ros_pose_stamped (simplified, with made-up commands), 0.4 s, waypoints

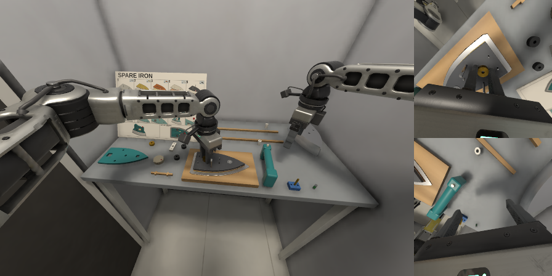R 538 -264 112, 0 1 -100, 76 -65 0, 99. L 478 43 48, 0 1 -100, 80 60 1, 23. Base. Camera 126 8 412, 79 7 -61, 9 -100 0
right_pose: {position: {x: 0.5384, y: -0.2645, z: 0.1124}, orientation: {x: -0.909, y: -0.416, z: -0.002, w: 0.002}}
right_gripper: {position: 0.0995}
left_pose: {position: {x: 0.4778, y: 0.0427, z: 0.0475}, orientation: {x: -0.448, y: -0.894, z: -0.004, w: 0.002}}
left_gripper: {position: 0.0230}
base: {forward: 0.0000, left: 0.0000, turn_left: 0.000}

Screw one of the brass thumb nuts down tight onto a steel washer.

right_pose: {position: {x: 0.5381, y: -0.2645, z: 0.1123}, orientation: {x: -0.909, y: -0.416, z: -0.002, w: 0.002}}
left_pose: {position: {x: 0.4776, y: 0.0433, z: 0.0475}, orientation: {x: -0.207, y: -0.978, z: -0.003, w: 0.003}}
left_gripper: {position: 0.0380}
